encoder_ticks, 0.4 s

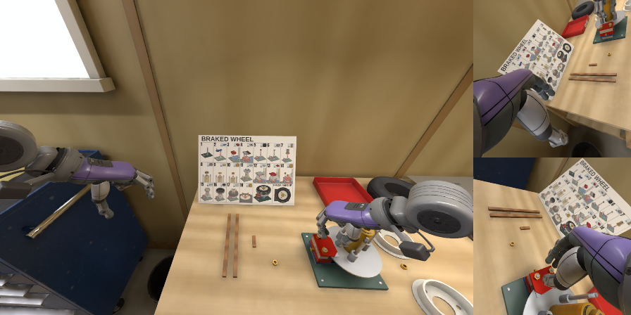R joints 105 84 -97 127 78 -45 6, 402 -247 967, -3 -2 -100, 77 64 -4, 19, tips 15 30 124, 24 64 125, 7 64 126, -10 40 66. L joints 64 81 -32 121 95 -66 -10, 422 270 1068, 0 0 -100, -70 71 0, 75, tips 15 -2 125, 24 -92 126, 7 -92 126, -10 -40 66. Torso joints 465. Base. Head 1 33. Camera 160 2 1373, 84 2 -54, 2 -100 0
3242,3000,949,3497,2933,1534,2120,19,15,30,124,24,64,125,7,64,126,-10,40,66,2771,2969,1689,3424,3134,1301,1938,75,15,-2,125,24,-92,126,7,-92,126,-10,-40,66,465,0,0,2048,2061,2421

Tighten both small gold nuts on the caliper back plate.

3272,2979,849,3449,3000,1597,1949,20,15,30,125,24,64,125,7,64,126,-10,40,65,2770,2970,1689,3424,3134,1301,1938,74,15,-2,125,24,-92,126,6,-92,126,-10,-40,65,465,0,0,2048,2062,2420
